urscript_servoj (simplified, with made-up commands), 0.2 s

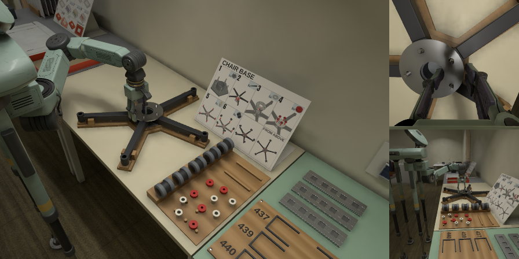R joints -57 100 75 130 72 95 15, 571 -59 69, 0 1 -100, -100 0 0, 50. Torso joints 531. Base. Camera 40 -884 828, 55 51 -66, 71 -70 6
servoj([-0.9946, 1.7539, 1.3042, 2.2655, 1.2568, 1.6598, 0.2603])
rq_move(150)
set_torso([0.531])
set_base([0.000, 0.000, 0.0000])

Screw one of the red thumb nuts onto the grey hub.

servoj([-0.9960, 1.7572, 1.2967, 2.2639, 1.2497, 1.6636, 0.2613])
rq_move(135)
set_base([0.000, 0.000, 0.0001])
